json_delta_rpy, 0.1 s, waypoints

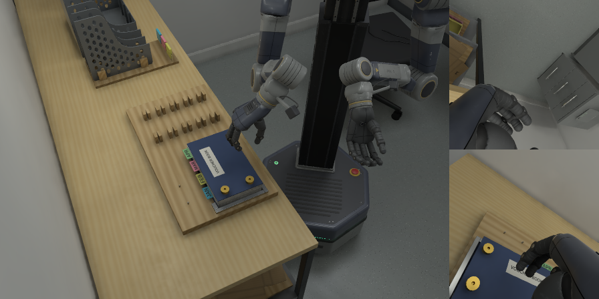R 441 -245 950, 0 1 -100, 45 -89 0, 40, tips 14 19 125, 24 74 125, 6 74 125, -10 40 66, -21 39 59. L 459 102 980, 94 34 2, -4 6 100, 30, tips 15 -24 124, 21 -69 126, 4 -69 125, -13 -70 122, -28 -72 109. Base. Camera 1238 -129 1843, -64 -15 -75, -18 98 -3

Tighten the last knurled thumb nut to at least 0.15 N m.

{"right": {"position": {"x": -12.5, "y": -3.4, "z": 18.2}, "rotation": {"roll": 0.0, "pitch": 0.3, "yaw": 0.0}, "thumb": {"thumb_x": 0.1, "thumb_y": -0.1, "thumb_z": 0.0}, "index": {"index_x": 0.0, "index_y": 0.1, "index_z": 0.0}, "middle": {"middle_x": 0.0, "middle_y": 0.1, "middle_z": 0.0}, "ring": {"ring_x": -0.1, "ring_y": 0.1, "ring_z": -0.6}, "little": {"little_x": 0.3, "little_y": 0.0, "little_z": 0.1}}, "left": {"position": {"x": -0.4, "y": 0.5, "z": 0.1}, "rotation": {"roll": -0.1, "pitch": 0.3, "yaw": -0.1}, "thumb": {"thumb_x": 0.1, "thumb_y": 0.2, "thumb_z": 0.0}, "index": {"index_x": 0.0, "index_y": 0.2, "index_z": 0.0}, "middle": {"middle_x": 0.0, "middle_y": -0.1, "middle_z": 0.0}, "ring": {"ring_x": 0.0, "ring_y": 0.3, "ring_z": 0.0}, "little": {"little_x": -0.1, "little_y": -0.1, "little_z": 0.0}}, "base": {"forward": -0.6, "left": 0.0, "turn_left": 0.0}}
